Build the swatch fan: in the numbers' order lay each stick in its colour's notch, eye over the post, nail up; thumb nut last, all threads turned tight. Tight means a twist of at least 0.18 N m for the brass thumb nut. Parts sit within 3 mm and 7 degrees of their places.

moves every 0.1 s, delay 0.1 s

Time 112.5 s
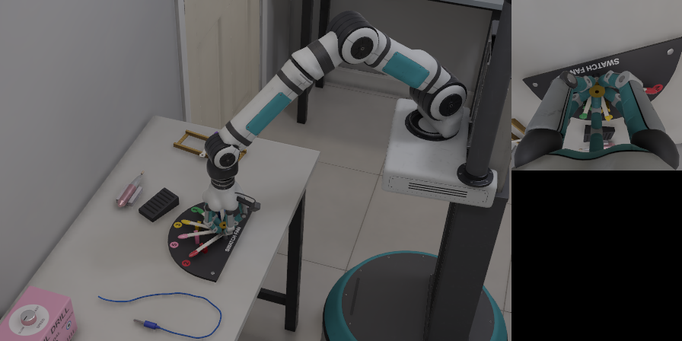C541 R482862614500600500400500507019t500483646i518494646m511514646r489514646l484495647e559739645

R501499500500555500500
R500498500500554500500
R500498500500554500500
R500499500499555501500
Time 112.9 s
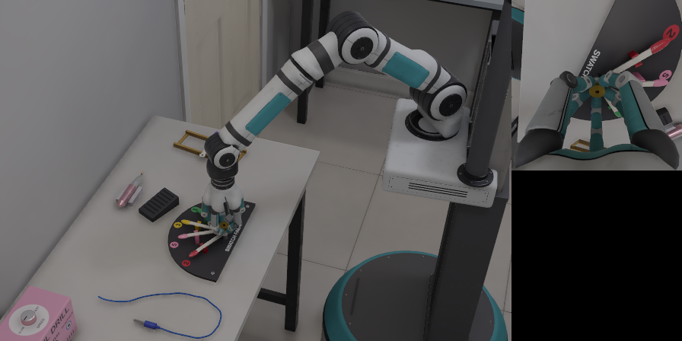C541 R482862614500600500436500576019t500483646i517494646m510515646r489514646l484495647e559739645

R501499500500555501500
R501498500500555500500
R500499500500555500500
R500499501499555500500
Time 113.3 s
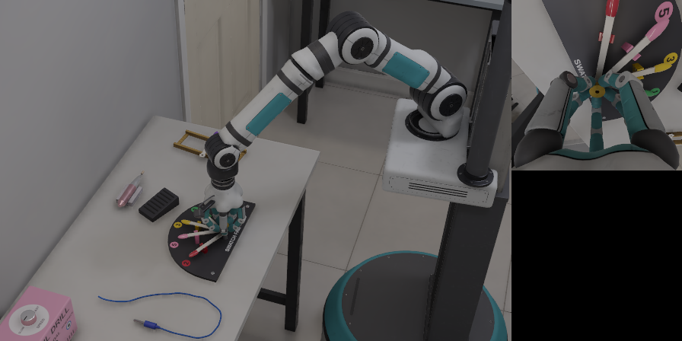C541 R482862614500600500520500598019t500483646i517494646m511515646r489514646l484495646e559739645

R501498501499554501500
R501498501500551500500
R501499501500533500500
hold
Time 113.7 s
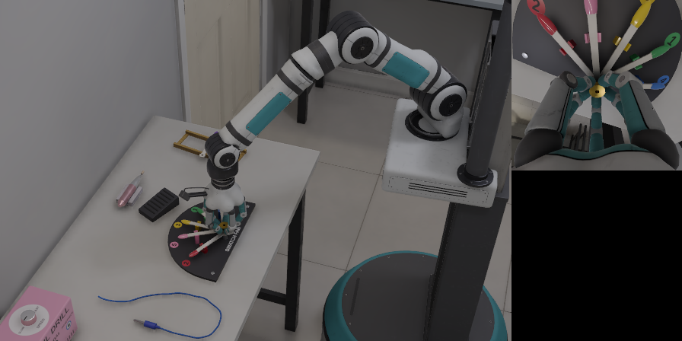C541 R482862614500600500577500563019t500483646i518494646m511515646r489514646l484495646e559739645

R501498501
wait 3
Ri487507492m492488492r511489492
hold
hold
Rt500505497i493503496m496494496r506494496l508501496
R501498501500499500500t500499500i500499500m499500500r500499500l501500500
R501498501500497500500m500501500r500501500l499500500
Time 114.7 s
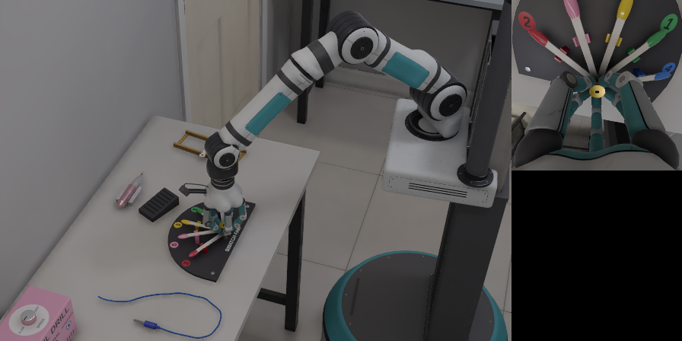C541 R482862614500600499584501555020t500483646i518494646m511515646r489514646l484495647e559739645

R501498501500494500500i501500500r500501500
R501498501500490500500t500500499m501500499r500501499l500500499
R501499501500484500500t500499499i501500499m501501499l499500499
R501499501500474501500t500496500i504499500m503503500r498503500l496499500
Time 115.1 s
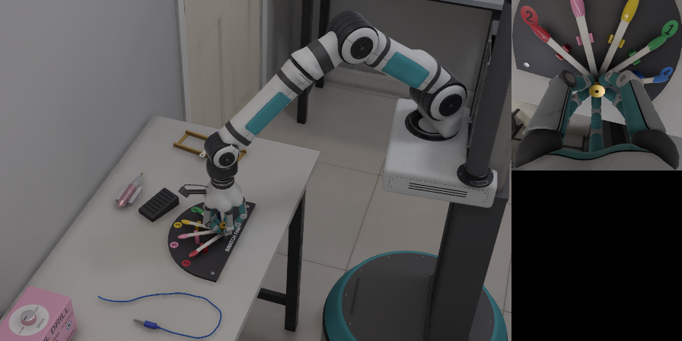C541 R482862614500600500579500562024t500481646i519493646m511516646r487516647l482494647e559739645

R501499500500464501500t500495500i503499500r498504499l496499499
R501498500500455500500t500497500
R501499500500450500500t500499500r499502500l498499500
R501499501500447500500
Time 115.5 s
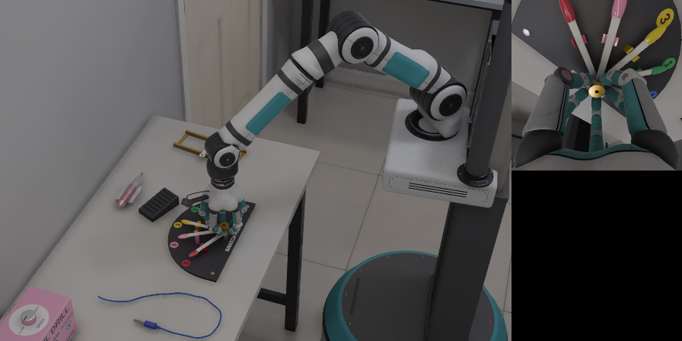C541 R482862614500600500531500595032t500476646i522493646m514519646r486519646l478493646e559739645

R502499501500446500500t500499501i501500501r500500501
R501499501500446500500
R501499501500446501500
R501499501500446501500
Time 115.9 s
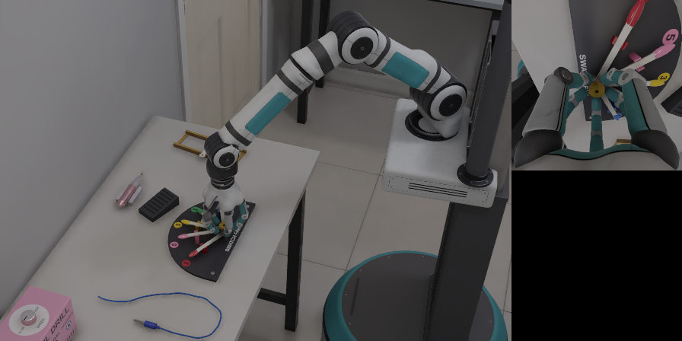C541 R482862614500600500463500593033t500475647i523493647m514519646r485520647l477493646e559739645

R501498500500446500500
R501498500500446500500
R501499501500446500500
R501499501500446500500
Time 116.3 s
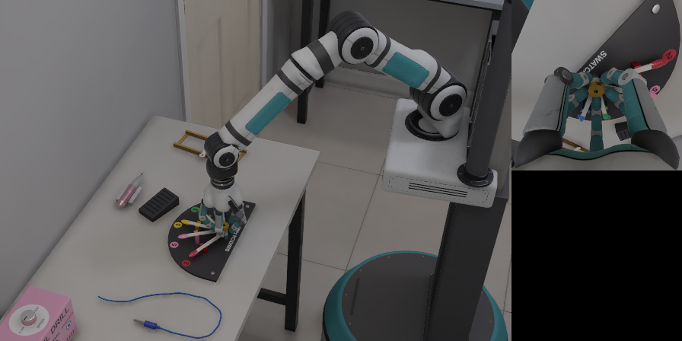C541 R482862614500600500404500530033t500475647i523493647m514519646r485520647l477493646e559739645

R501499501500446500500
R501499500500446501500
R501499501500446501500
R501498501500446500500
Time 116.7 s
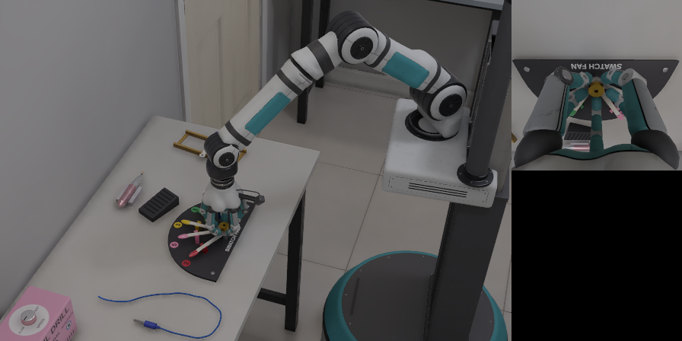C541 R482862614500600499408499462033t500475647i523493647m514519646r485520647l477493646e559739645

R501499501501446500500
R501499500501446500500
R502499500500446500500
R502499501500446500500
